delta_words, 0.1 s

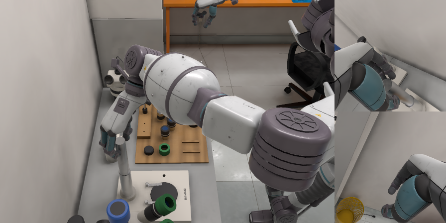R 163 840 1470, -18 98 3, -97 -18 16, 15, tips 22 33 154, 23 83 155, 9 55 93. L -140 743 623, -1 100 1, 49 -1 87, 38, tips 22 -29 153, 34 -87 155, 9 -87 155. Base. Camera 1893, 0 70 71, 100 0 0

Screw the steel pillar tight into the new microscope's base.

R right 0 tipaway 0 open 1t500500500i500500500m500500500 L right 0 ccw 23 tipright 1 close 1t500501500 B500500500
